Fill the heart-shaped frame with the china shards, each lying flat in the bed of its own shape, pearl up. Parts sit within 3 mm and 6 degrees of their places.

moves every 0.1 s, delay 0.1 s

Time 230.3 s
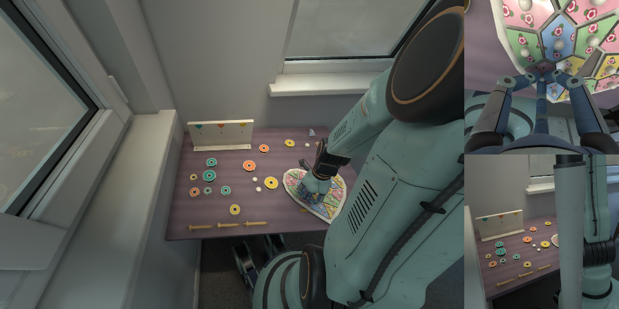C552 R577651310505599485597492479007t500490645i510506646m489506647e551513283

hold
R500502499t500504498i492497496m509496496
Rt500505498i491496495m509496495
Rm510496495
R500502500
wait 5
Rt500504498i492497496m508497496
Rt500502499i497499499m503499499
Rt500499500i501500500m499500500
Rt500497500i503501500m498501500
Rt500496500i503502500m498502500
hold
Rm499501500
R500500500
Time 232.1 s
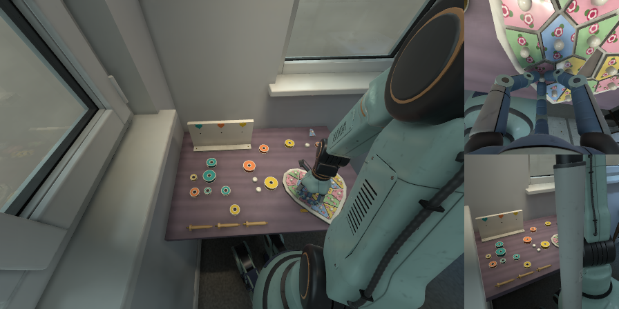C552 R577651310505599485598492479011t500488644i512507645m487508647e551513283

R500498500i503502501
R500490500t500498501
R501481502501500500500t500498501i501500501m499500500
R505475512502497501500
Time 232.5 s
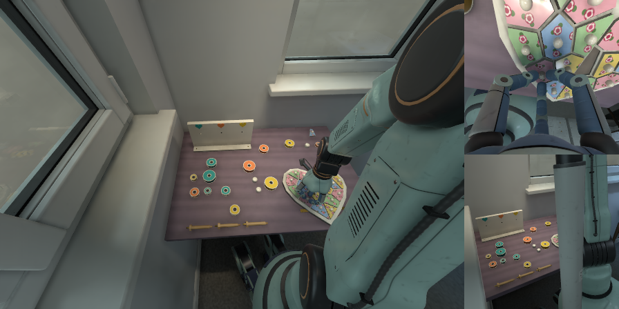C552 R577648310505599485598492479015t500486645i514509646m486508647e550513281

R510473525503494501500
R514482537504493501500t500499501
R518492545505491501500
R520498549506490501500
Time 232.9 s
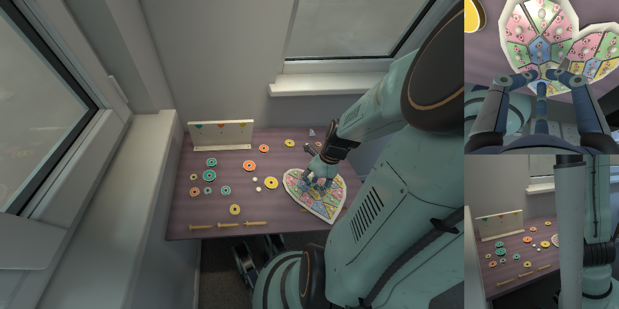C552 R583639325504600492599495490016t500484647i514508646m486508647e551512280

R519500549507489501500
R519500548508489501500
R519500549508488501500
R519500549509488500500
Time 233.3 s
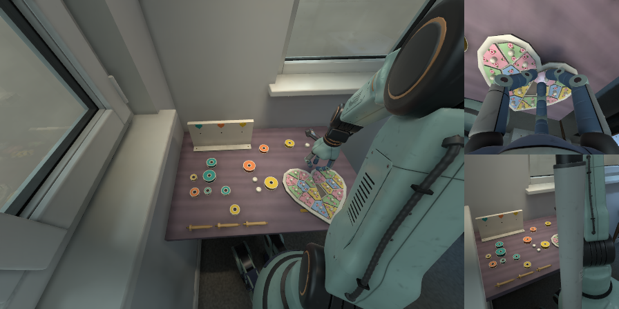C552 R590639344503600501600497503017t500484647i514508646m486508647e555516287

R519500550509488499500
R520500550509487499500
R520500549508488499500
R519500549508488499500
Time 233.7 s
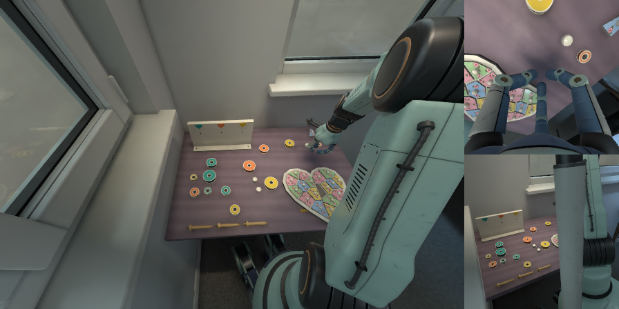C552 R600639368502599515597494524017t500484647i514508646m486508647e563524300

R518501548509489499500
R519501549508490498500
R519500549507490498500
R518500548507491498500
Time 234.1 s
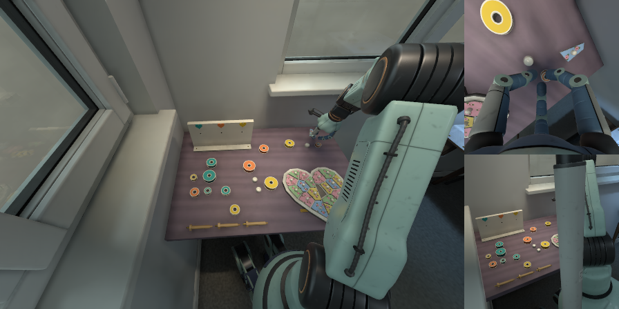C552 R608639387501597524593490536017t500484647i514508646m486508647e568531307

R517501543506493498500
R514503535505495498500
R510505526
R505505514
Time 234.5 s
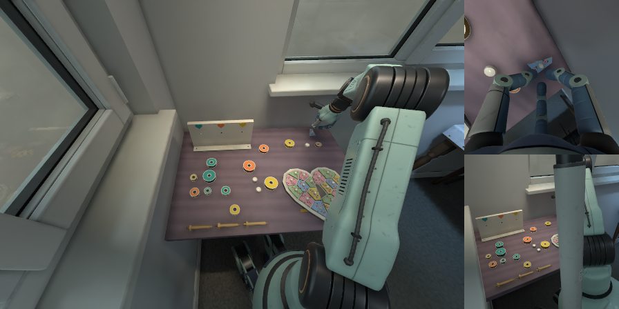C552 R615640405501595531588485544017t500484647i514508646m486508647e575544317

R502505505501500500500
R500504500
hold
hold
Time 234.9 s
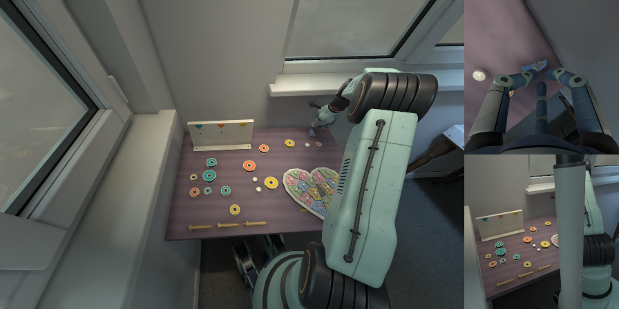C552 R616642407501595531588484544017t500484647i514508646m486508647e576546318

R500500500
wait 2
R499509500
R499518500
R499522500
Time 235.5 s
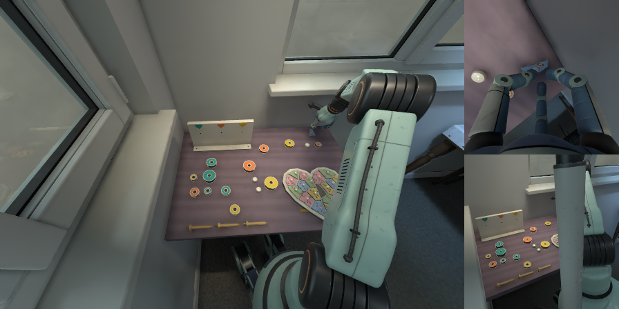C552 R616644407501595531588484544017t500484647i514508646m486508647e576546319

R499522500
R499518500
R500513500
R500506500
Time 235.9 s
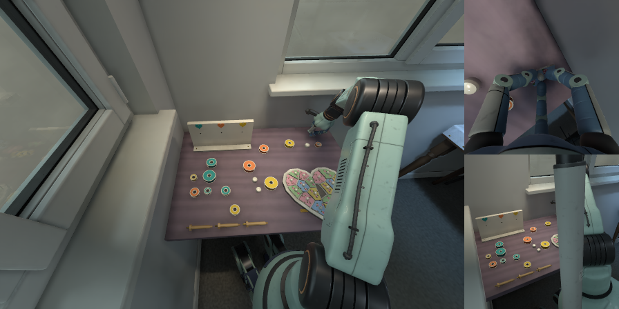C552 R615653407501595532588484544016t500484647i514508646m486508647e577550321

Rt500499500
Rt500498500
Rt500497500
Rt500503501i496498500m503498500
Rt500502501
Rt500503501i496498500
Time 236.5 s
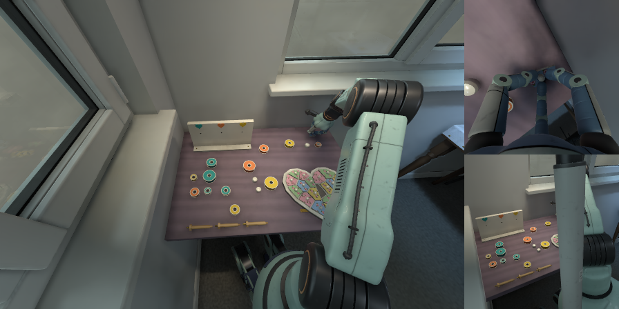C552 R615653407501595532588484544014t500485645i514508646m487508646e577550321

Rt500503501i496498500m499500500
Rt500503501i496498500
Rt500500499i497499499m502498499
Rt500502498i494496496m508495497
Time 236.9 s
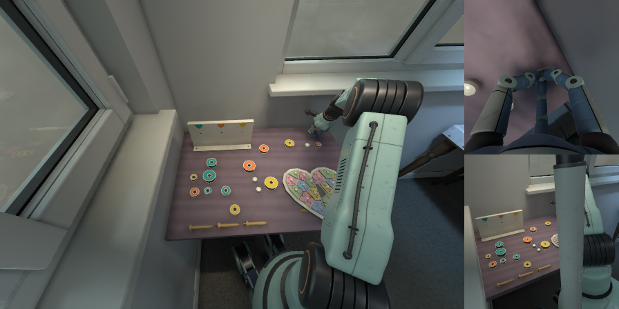C552 R615653407501595532588484544008t500490647i510506647m488508646e577550321

Ri493496495m508495496
R500502499t500503498m506497497
R497499493
R494497486
R491496479t500502499i495498497m504498498
